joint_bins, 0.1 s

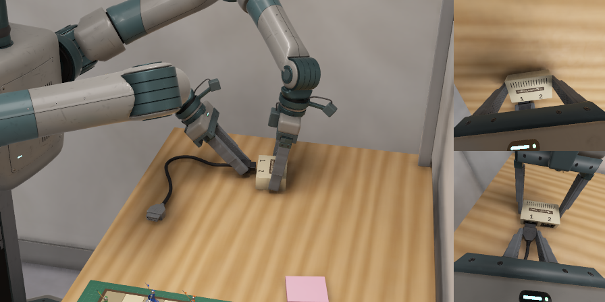R joints 104 -20 -107 101 -123 79 -67, 509 281 23, 64 20 -74, 29 -96 0, 35. L joints -59 144 42 96 124 -67 56, 594 281 20, -17 -5 -98, 29 -96 0, 110. Torso joints 562. Camera 1083 -1205 912, -34 81 -47, 92 39 1

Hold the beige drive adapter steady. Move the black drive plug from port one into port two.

128 130 128 131 127 128 129 1 128 128 128 128 128 128 128 198 128
